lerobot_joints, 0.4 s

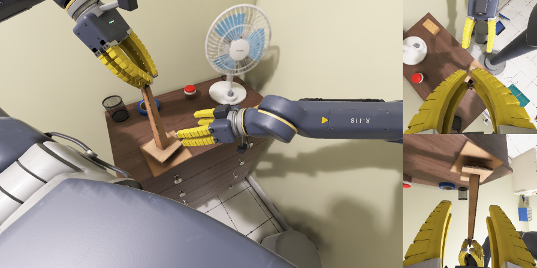R joints 88 14 -91 132 -137 44 -145, 329 209 185, -7 85 -52, -99 -2 10, 76. L joints 7 98 26 136 -77 92 -47, 324 324 310, 16 -48 -86, -95 -33 0, 7. Camera 86 37 528, 54 30 -78, 48 -87 0
{"right_j1.pos": 88.1, "right_j2.pos": 13.9, "right_j3.pos": -91.1, "right_j4.pos": 131.7, "right_j5.pos": -136.8, "right_j6.pos": 44.1, "right_j7.pos": -145.1, "right_grip.pos": 69, "left_j1.pos": 7.1, "left_j2.pos": 98.3, "left_j3.pos": 25.7, "left_j4.pos": 135.6, "left_j5.pos": -77.1, "left_j6.pos": 92.1, "left_j7.pos": -46.7, "left_grip.pos": 7}

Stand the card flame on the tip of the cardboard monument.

{"right_j1.pos": 88.1, "right_j2.pos": 13.9, "right_j3.pos": -91.1, "right_j4.pos": 131.7, "right_j5.pos": -136.8, "right_j6.pos": 44.1, "right_j7.pos": -145.1, "right_grip.pos": 68, "left_j1.pos": 7.1, "left_j2.pos": 98.2, "left_j3.pos": 25.7, "left_j4.pos": 135.7, "left_j5.pos": -77.2, "left_j6.pos": 92.1, "left_j7.pos": -46.7, "left_grip.pos": 31}
